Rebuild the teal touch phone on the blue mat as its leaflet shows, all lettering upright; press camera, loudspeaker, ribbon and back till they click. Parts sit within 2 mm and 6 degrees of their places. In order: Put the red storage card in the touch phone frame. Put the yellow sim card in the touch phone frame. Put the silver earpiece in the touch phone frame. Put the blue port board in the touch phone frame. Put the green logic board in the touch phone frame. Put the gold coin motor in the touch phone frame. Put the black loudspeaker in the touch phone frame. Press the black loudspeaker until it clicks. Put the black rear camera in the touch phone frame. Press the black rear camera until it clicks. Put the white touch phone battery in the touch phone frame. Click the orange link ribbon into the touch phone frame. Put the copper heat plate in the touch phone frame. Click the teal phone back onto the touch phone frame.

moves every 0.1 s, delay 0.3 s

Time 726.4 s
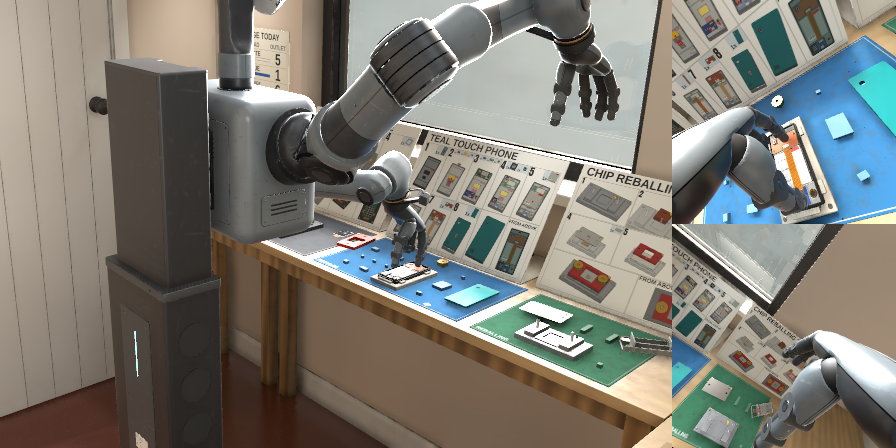C518 R605557579500600500576500565096t517487622i529606623m506607625r482607621e524527501 L544655653485597480443475422047t516497624i527411625m506456575r487460566e458613688

hold
Li500498500
L500500500500499500500
L501500500500498500500
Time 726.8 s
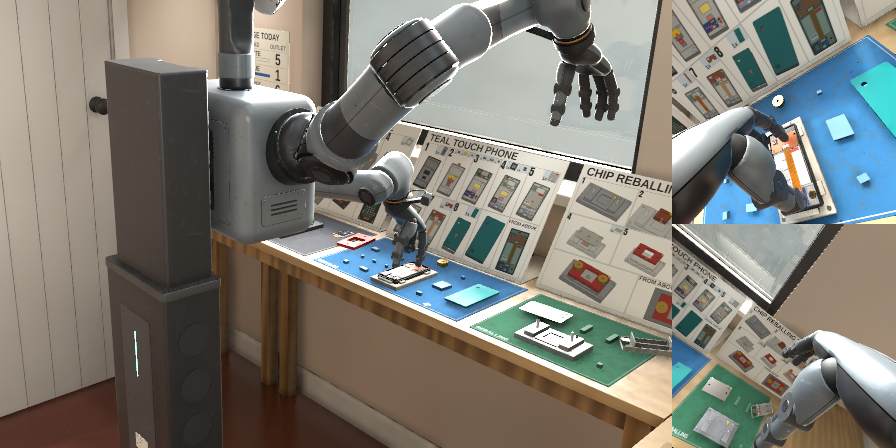C518 R605557579500600500576500565096t517487622i529606623m506607625r482607621e524527501 L544655653485597479444474421047t516497624i527410624m506456575r487460566e459614688

L501501501500498500500
L501501501500498500500
L501501500499497500500i500499501
L501501500
L500501500500499500500
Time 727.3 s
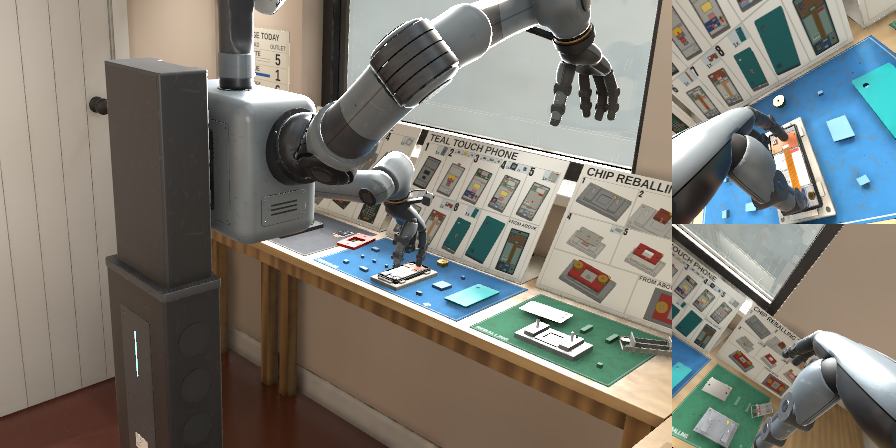C518 R605557579500600500576500565096t517487622i529606623m506607625r482607621e524527501 L544655653485597479446475420048t516497624i528409624m506456575r487460566e459614687

Li500499500
hold
hold
L500501500
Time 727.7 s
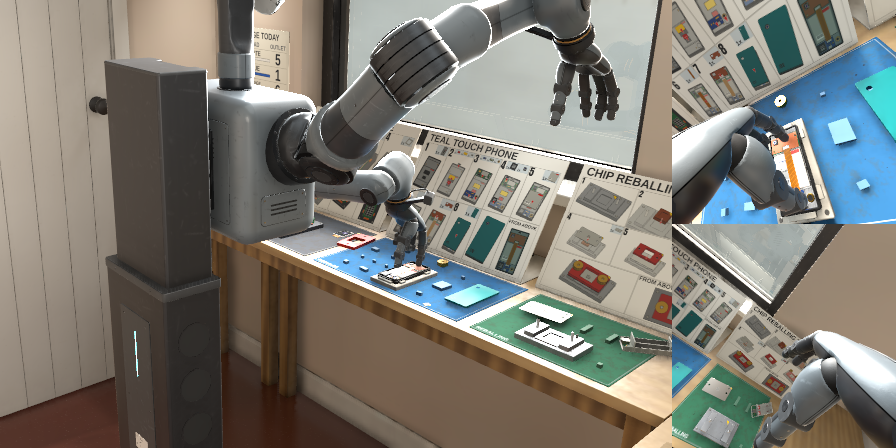C518 R605557579500600500576500565096t517487622i529606623m506607625r482607621e524527501 L545655653487597479448475418048t516497624i528410626m506456575r487460566e459614687

hold
Li500499499
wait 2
L500498499
L500496498
L497497497501503499500i500501500
L494499494503506498500
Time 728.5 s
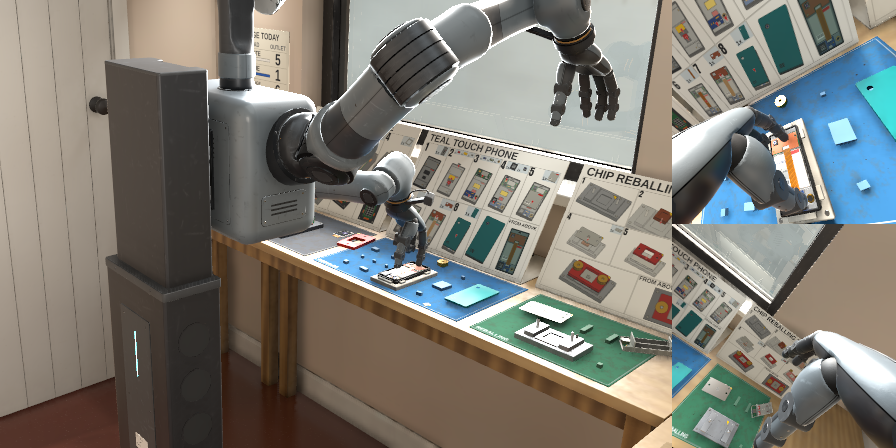C518 R605557579500600500576500565096t517487622i529606623m506607625r482607621e524527501 L545655653487597479448475418048t516497624i528410625m506456575r487460566e459614687

L491501492504508497500
L490502492504509496500
L492503493504507497500
L494503495503505498500
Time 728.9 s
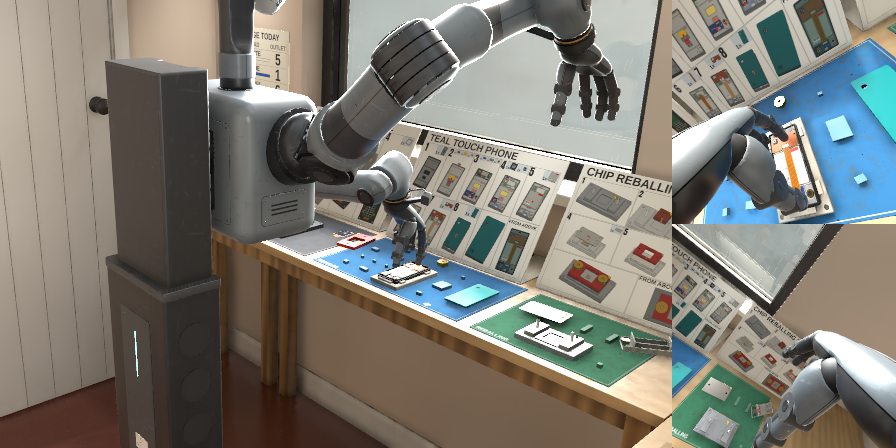C518 R606557579500600500576500565096t517487622i529606623m506607625r482607621e524527501 L543654652487597481445477420048t516497624i528410624m506456575r487460566e459614687

L497503497
L499503499
hold
L500501500
